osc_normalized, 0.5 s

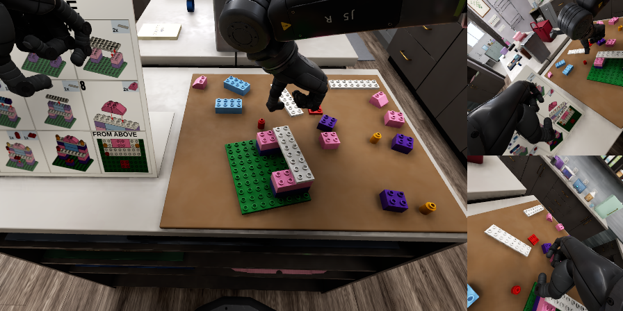R 534 -102 70, 0 0 -100, 28 -96 0, 21, tips 17 22 107, 17 72 108, 6 44 74, -10 40 66, -21 39 60. L 410 222 222, 1 0 -100, -94 34 0, 21, tips 16 -22 107, 17 -72 108, 7 -44 74, -10 -41 66, -21 -39 59. Base. Head 2 42. Camera 170 4 387, 60 2 -80, 3 -100 -1

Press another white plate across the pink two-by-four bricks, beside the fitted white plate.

[0.523, -0.051, -0.122, -0.003, 0.013, 0.058, 0.55, 0.000, 0.000, 0.000, 0.000, 0.000, 0.000, 0.000, 0.000, 0.000, 0.000, 0.000, 0.000, 0.000, 0.000, 0.000, -0.003, 0.001, 0.001, 0.000, 0.000, 0.000, 0.55, 0.000, 0.000, 0.000, 0.000, 0.000, 0.000, 0.000, 0.000, 0.000, 0.000, 0.000, 0.000, 0.000, 0.000, 0.000, 0.000, 0.000, 0.000, 0.000, 0.000]
